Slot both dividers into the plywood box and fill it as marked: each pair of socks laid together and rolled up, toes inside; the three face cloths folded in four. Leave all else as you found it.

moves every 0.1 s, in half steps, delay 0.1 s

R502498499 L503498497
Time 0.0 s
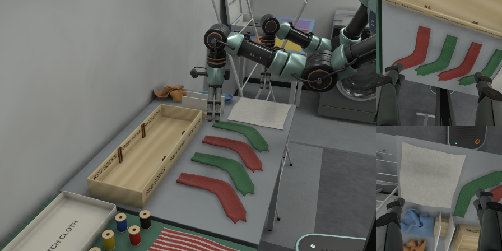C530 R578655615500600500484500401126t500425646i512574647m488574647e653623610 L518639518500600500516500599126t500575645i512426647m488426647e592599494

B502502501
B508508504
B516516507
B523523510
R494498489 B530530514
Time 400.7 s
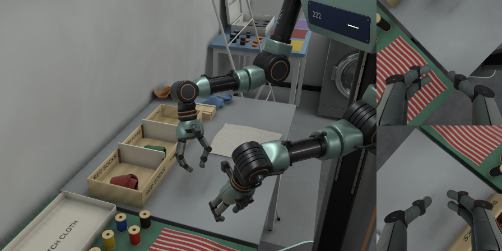C530 R500673483514593465407500463029t500476645i512522646m488523646e565611535 L521673431486593535593500537030t500524645i512477646m488477646e604611438

R501500502
hold
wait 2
B500499497
B499498490
B497496479
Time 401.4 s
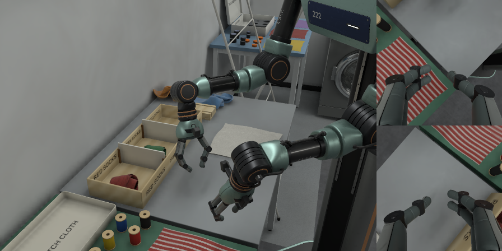C530 R500673484514593465407500464030t500476645i512523646m488523646e565611535 L521673432486593535593500537030t500524645i512477646m488477646e604611438

B495494466
B494492456
R502498506 B493490447
B492489439
B490488432
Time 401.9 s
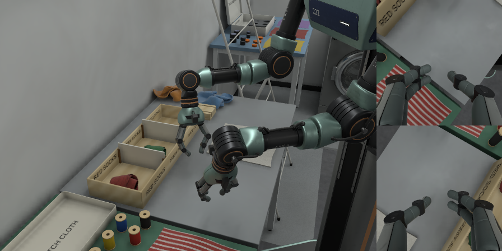C530 R501673513507593463402500482030t500476645i512523646m488523646e575611551 L511673457493593537598500519030t500524645i512477646m488477646e594611449

B490488428
B489487424
B489486422
B489486421
B490487424
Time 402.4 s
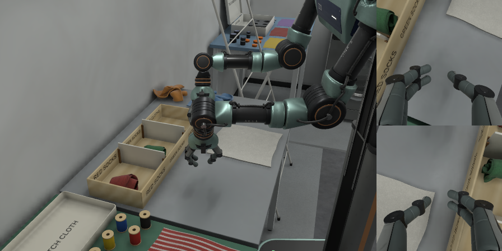C530 R512673556496593463401500510030t500476645i512523646m488523646e594611572 L507673499503593537600500491030t500524645i512477646m488477646e584611468

B490487428
B491488432
B492490441
B493491449
B494492459
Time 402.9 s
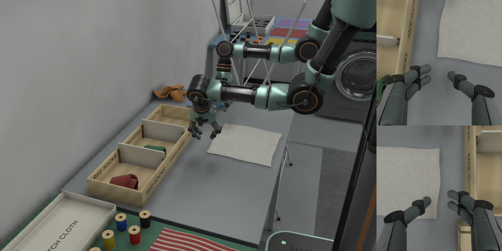C530 R531673588487593464406500534030t500476645i512523646m488523646e614611584 L512673535512593535594500467030t500524645i512477646m488477646e579611485

B496494469
B498497479
hold
hold
hold
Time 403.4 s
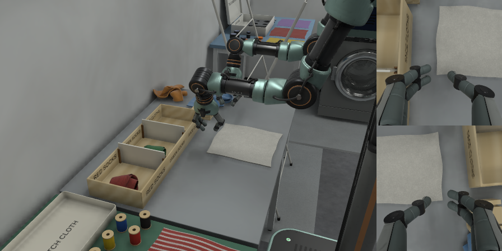C530 R537673596485593465408500540030t500476645i512523646m488523646e620611586 L515673544514593534592500461030t500524645i512477646m488477646e579611490

hold
hold
hold
hold
hold
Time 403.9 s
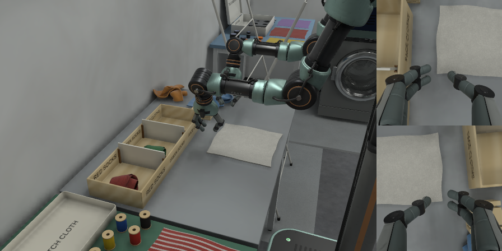C530 R537673596485593466408500540030t500476645i512523646m488523646e620611586 L515673544514593535592500461030t500524645i512477646m488477646e579611490

hold
R500510497502500499500t500501500i500499500 L503510500498500501500
R502524496504500499500t500504499i500497499m500497499 L507524505496500501500
R502540496507500499500t500501500i500499500m500499500 L508540509494500502500t500496499i500503499m500503499
R501554494509500498500t500504499i500497499m500497499 L506550511491500505500t500498500i500502500m500502500
